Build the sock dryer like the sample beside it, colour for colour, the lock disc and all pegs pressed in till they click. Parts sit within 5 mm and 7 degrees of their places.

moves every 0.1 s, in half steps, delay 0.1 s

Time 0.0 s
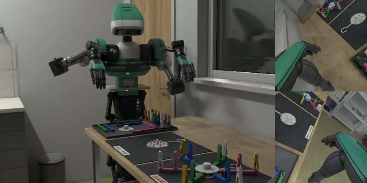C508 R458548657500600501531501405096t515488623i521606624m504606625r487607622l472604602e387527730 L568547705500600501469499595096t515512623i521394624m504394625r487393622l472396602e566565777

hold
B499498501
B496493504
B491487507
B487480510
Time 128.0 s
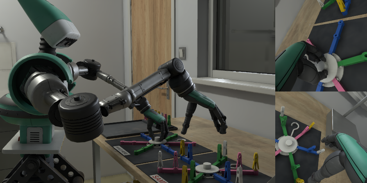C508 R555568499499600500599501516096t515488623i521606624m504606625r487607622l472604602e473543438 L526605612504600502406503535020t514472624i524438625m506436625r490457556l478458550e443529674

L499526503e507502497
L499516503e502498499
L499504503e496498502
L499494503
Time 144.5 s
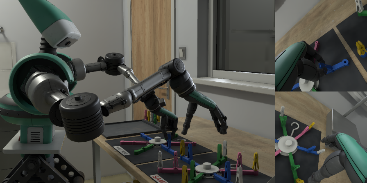C508 R556568499499600500599501516096t515488623i521606624m504606625r487607622l472604602e473543437 L538597587500600501412500453003t515467624i516442626m507455563r490457556l478458551e476520646

L500486500t500508500i499491499m500502503r500500503l500501503
L498480501m500502505r500501504
L499468507t500504501m500501508r500503504l501502506
L500456518r500502505l500501503
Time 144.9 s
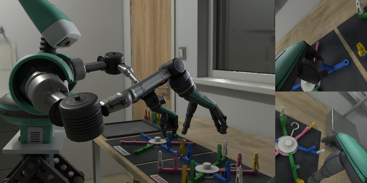C508 R556568499499600500599501516096t515488623i521606624m504606625r487607622l472604602e473542437 L537593587500600501412501453014t515474624i515434625m507457567r490458559l478459554e475518647

L500454540497500499500t500499500m500500504r500500504l500500503e470478535
L498460565497502499500i500501500m500500502r500499503l500500502e453480550
L497476590m500500502r500500502e441494562
L497488608500502500500r500500502e433502564
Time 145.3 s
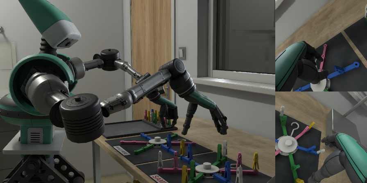C508 R556568499499600500599501516096t515488623i521606624m504606625r487607622l472604602e474543437 L538584598500600500411500454014t515473624i515433625m507457572r490459564l478460558e466515657

L497500617m500499502l500500501e428510562
L497498617500502500500r500500501e423512557
L497500617500502500500e424518550
L497500617500502500500l501501501e428514539
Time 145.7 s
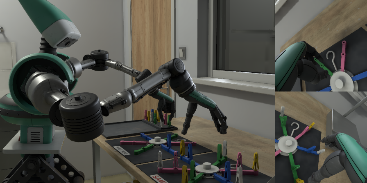C508 R556568499499600500599501516096t515488623i521606624m504606625r487607622l472604602e473543437 L537583623500600500411500455014t515473624i515433625m507456574r490459566l478460559e450518670

L497500617500502500500
L499498616500502500500
L499500616500502500500
L497500617502502499500
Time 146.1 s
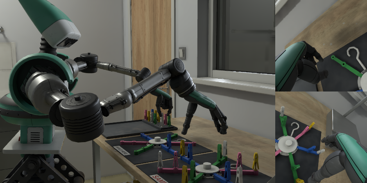C508 R556568499499600500599501516096t515488623i521606624m504606625r487607622l472604602e473543437 L536583649500600499410500457014t515473624i515433625m507456574r490460566l479461560e436522676

L497500617502502499500
L497500613500502500500
L497504599500502500500e483504506
L499508580e490500503
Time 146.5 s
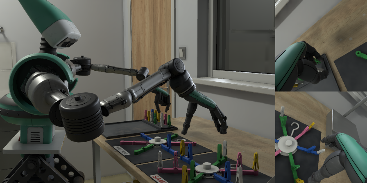C508 R556568499499600500599501516096t515488623i521606624m504606625r487607622l472604602e473543437 L536584674500600499409500458014t515473624i515433625m507456574r490460566l479461560e429524678

L499510554e496500502
L500510531
L500504513
hold
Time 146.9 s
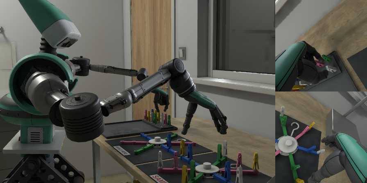C508 R556568499499600500599501516096t515488623i521606624m504606625r487607622l472604602e473543437 L535586684500600500409500458014t515473624i515433625m507456574r490460566l479461560e429524678

hold
L499514498
L501528497
L501538497
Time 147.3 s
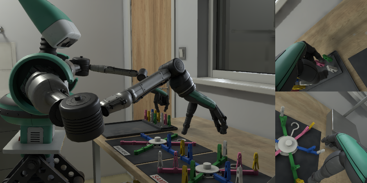C508 R556568499499600500599501516096t515488623i521606624m504606625r487607622l472604602e473543437 L535588684500600500409500458014t515473624i515433625m507456574r490460566l479461560e429525678

L502542499
L500532500
L500518500
L499508498
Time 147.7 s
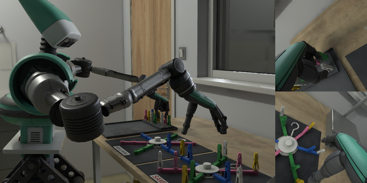C508 R556568499499600500599501516096t515488623i521606624m504606625r487607622l472604602e473543437 L536595684500600500409500458014t515473624i515433625m507456574r490460566l479461560e431526677

hold
hold
hold
Lt500495500i500504500
hold
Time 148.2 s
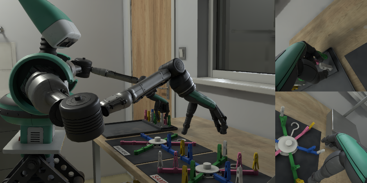C508 R556568499499600500599501516096t515488623i521606624m504606625r487607622l472604602e473543437 L536596684500600500409500458013t515473624i515433625m507456574r490460566l479461560e431526677

Li500504500
Lt500496500i500504500
Lt500496500i500504500
Lt500496500i500504500
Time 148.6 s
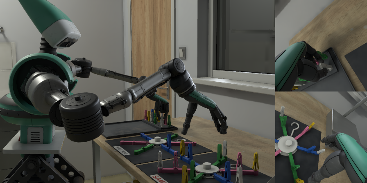C508 R556568499499600500599501516096t515488623i521606624m504606625r487607622l472604602e473543437 L536596684500600500409500458004t515466624i515439625m507456574r490460566l479461560e431526677

Lt500496500i500504500
Lt500499500i500501500
Lt501496498i501505498m499500499r500500499l500500499
Lt501491497i502509497m500500497r500500497l500500497
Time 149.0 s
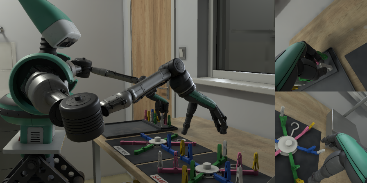C508 R556568499499600500599501516096t515488623i521606624m504606625r487607622l472604602e473543437 L536596684500600500409500458002t515465624i516441625m506456574r490460566l479461560e431526677

Lt501489496i502510496l501500497
Lm500500497r500500497
Li501510497m500500497r500500497l501499497
Lm500500497
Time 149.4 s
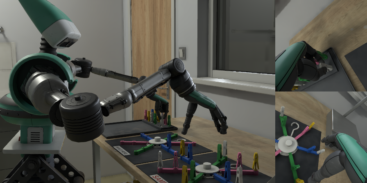C508 R556568499499600500599501516096t515488623i521606624m504606625r487607622l472604602e473543437 L536596684500600500409500458000t515464624i516442625m506456571r490460563l479461557e431526677

Lm500500497r500500497l500500498
Lm500500497r500500497l500500498
hold
L500496500t502482494i503517493m500500497r499499498
